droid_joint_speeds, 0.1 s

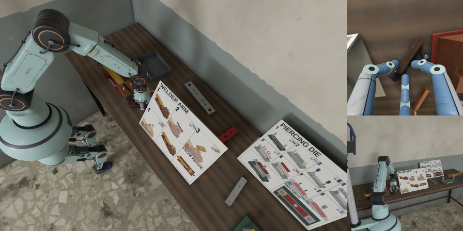R joints 24 33 100 6 41 -85, 446 -210 23, -1 1 -100, 56 83 0, 32, tips 0 -24 147, 21 12 146, -21 12 146. Torso joints 262. Base. Camera 213 -737 930, 32 36 -88, 81 -59 6

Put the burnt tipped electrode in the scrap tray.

[0.01, 0.01, 0.01, 0.00, -0.02, -0.01, 0.77, 0.000, 0.000, 0.000, 0.000, 0.000, 0.000, 0.000, 0.000, 0.000, 0.000, 0.000, 0.000, 0.00]
